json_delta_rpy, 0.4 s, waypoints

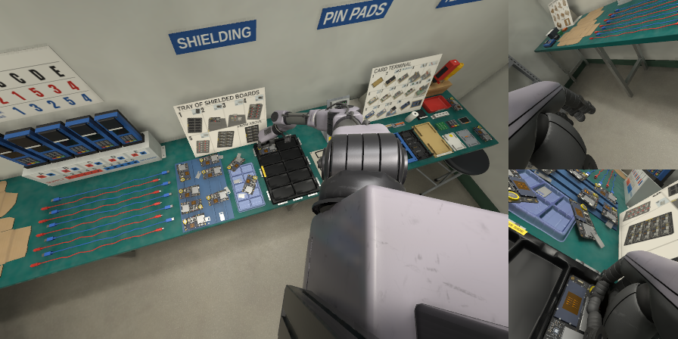R 248 -601 4, 0 0 -100, 93 36 0, 0, tips 15 40 108, 21 50 109, 5 44 70, -11 40 61, -27 38 56. L 300 359 194, 0 0 -100, -100 0 0, 96, tips 15 12 123, 26 -105 124, 5 -106 125, -16 -106 122, -40 -102 103. Base. Head -76 66. Camera 175 -58 900, 10 -40 -91, -97 -24 0

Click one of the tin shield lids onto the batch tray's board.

{"right": {"position": {"x": -5.0, "y": 2.0, "z": -2.0}, "thumb": {"thumb_x": 1.0, "thumb_y": 4.2, "thumb_z": -2.0}, "index": {"index_x": 0.0, "index_y": -3.8, "index_z": -1.8}, "middle": {"middle_x": 0.0, "middle_y": 0.0, "middle_z": -3.9}, "ring": {"ring_x": 0.0, "ring_y": 0.5, "ring_z": -2.7}, "little": {"little_x": 0.0, "little_y": 1.0, "little_z": -3.1}}, "left": {"position": {"x": -0.3, "y": 0.4, "z": 0.1}}, "base": {"forward": 0.0, "left": 0.1, "turn_left": 0.0}, "head": {"pan": 0.1, "tilt": 0.0}}
